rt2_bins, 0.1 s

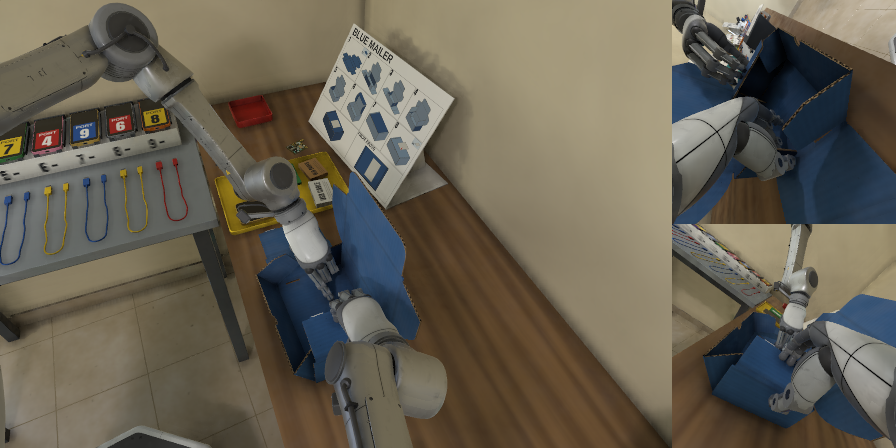R 582 -82 91, 7 31 -95, 17 93 31, 55, tips 12 13 134, 25 85 134, 7 84 134, -12 89 131. L 627 107 19, 32 3 -95, 7 100 5, 31, tips 16 -34 134, 23 -113 134, 6 -48 123, -11 -45 122. Base. Camera 372 -407 795, 34 59 -74, 86 -50 -1

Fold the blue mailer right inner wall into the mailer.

0 128 127 125 115 131 127 102 128 128 128 128 128 128 128 129 128 128 128 128 128 128 128 128 128 128 217 128 128 128 128 128 128 128 128 128 128 128 128 128 128 128
